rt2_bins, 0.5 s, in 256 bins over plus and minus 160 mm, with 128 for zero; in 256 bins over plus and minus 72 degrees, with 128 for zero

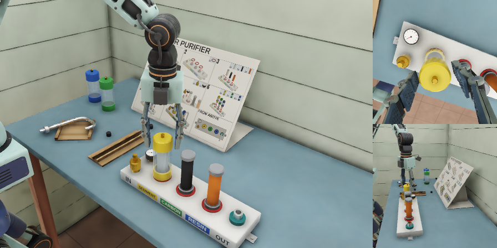R 354 -300 997, 0 0 -100, 59 -81 0, 64. Base. Camera -163 -768 1471, 68 52 -52, 63 -78 4

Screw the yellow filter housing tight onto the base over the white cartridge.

0 128 128 128 128 128 226 136 128 128 128
